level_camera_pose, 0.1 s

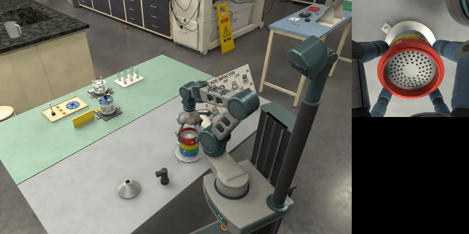R 47 927 1070, 1 100 0, -77 0 -64, 99, tips 0 -59 157, 60 0 157, 0 60 158, -59 0 158. Base. Camera 1063, -1 61 80, 100 2 0
R512732518501600500423500436099t500500500i500500500m500500500r500500500 B500500500

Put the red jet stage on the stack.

R512733518500600500423500436084t500515498i476501497m499476497r524501496
